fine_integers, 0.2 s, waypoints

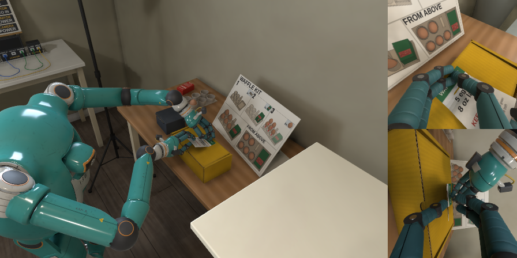R 557 126 136, 74 60 -30, 27 14 95, 14, tips 0 -17 145, 12 15 147, -12 15 146. L 651 168 114, 63 -33 -70, -46 -89 0, 0, tips 0 6 145, 12 -6 146, -12 0 143. Base. Camera 484 -768 916, 8 78 -62, 99 -10 0
55691,12624,13557,10091,19653,14864,1439,0,-1692,14514,1152,1457,14675,-1151,1456,14633,65066,16773,11373,26653,-6423,11141,0,0,648,14463,1151,-567,14597,-1152,12,14285,0,0,0

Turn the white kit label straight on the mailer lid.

55516,12564,13626,10106,19680,14885,0,0,-1274,14340,1152,1470,14670,-1151,1438,14627,65075,16785,10297,26746,-6420,10984,0,0,504,14375,1152,-572,14526,-1151,-485,14583,1,1,-1
